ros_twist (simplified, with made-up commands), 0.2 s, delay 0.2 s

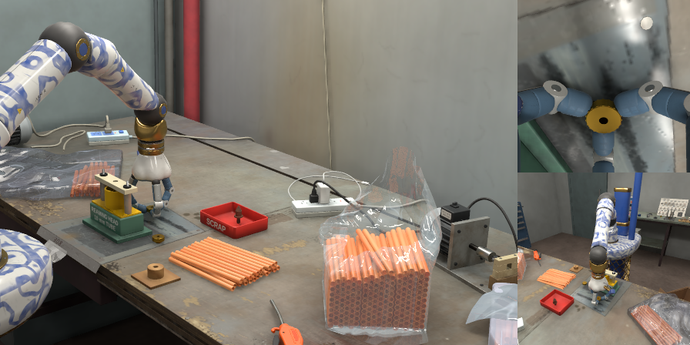R 590 225 7, 0 0 -100, 67 -75 0, 20, tips 0 -19 132, 16 9 131, -15 8 132. Base. Camera -387 -1312 718, 61 72 -32, 77 -64 2

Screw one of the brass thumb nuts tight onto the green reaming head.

twist: {linear: {x: 0.000, y: 0.000, z: 0.000}, angular: {x: 0.00, y: 0.00, z: 0.00}}
gripper: {position: 0.005}
thumb: {thumb_x: 0.000, thumb_y: 0.000, thumb_z: 0.000}
index: {index_x: 0.000, index_y: 0.000, index_z: 0.000}
middle: {middle_x: 0.000, middle_y: 0.000, middle_z: 0.000}
cmd_vel: {linear: {x: 0.000, y: 0.000}, angular: {z: 0.00}}
